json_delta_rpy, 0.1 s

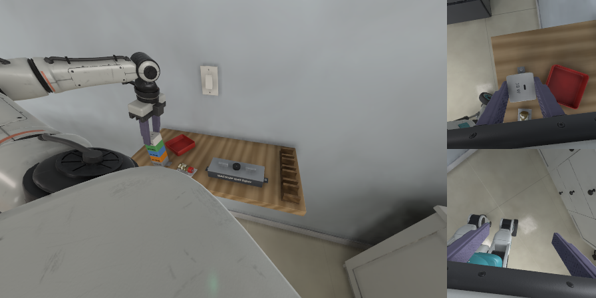R 295 -229 229, 0 0 -100, 0 -100 0, 128. L 166 623 141, -16 20 -97, 77 64 0, 49. Base. Head 55 40. Camera 119 69 482, 44 63 -64, 82 -58 0

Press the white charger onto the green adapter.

{"left": {"grip": 0.48}}
